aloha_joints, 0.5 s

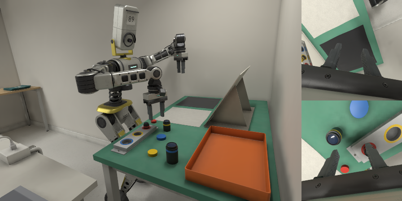R joints 78 67 -79 115 -94 92 -101, 391 -286 80, 0 0 -100, -50 -86 0, 59. L joints 113 39 -89 104 -68 101 -68, 400 140 251, 0 0 -100, -71 71 0, 45. Torso joints 350. Base. Camera 718 -999 366, -43 87 -25, 90 43 -7
[1.975, 0.675, -1.552, 1.815, -1.195, 1.755, -1.180, 0.41, 1.368, 1.161, -1.382, 2.014, -1.642, 1.607, -1.770, 0.54, 0.350, 0.000, 0.000, 0.000]

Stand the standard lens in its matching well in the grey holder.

[1.974, 0.675, -1.552, 1.816, -1.195, 1.755, -1.180, 0.41, 1.426, 1.012, -1.396, 1.841, -1.633, 1.639, -1.793, 0.54, 0.350, 0.000, 0.000, 0.000]
